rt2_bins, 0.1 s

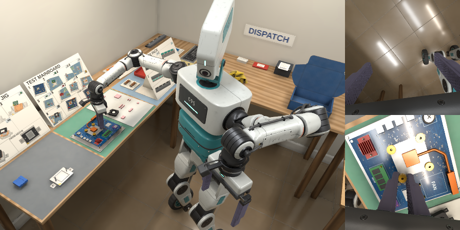R 431 -438 63, 1 0 -100, -2 -100 0, 17. L 362 447 415, 0 0 -100, 0 -100 0, 128. Base. Camera 767 748 1146, -44 -63 -64, -84 54 5

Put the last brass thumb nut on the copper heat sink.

0 128 128 128 128 128 127 255 128 128 128 128 128 128 0 128 128 128
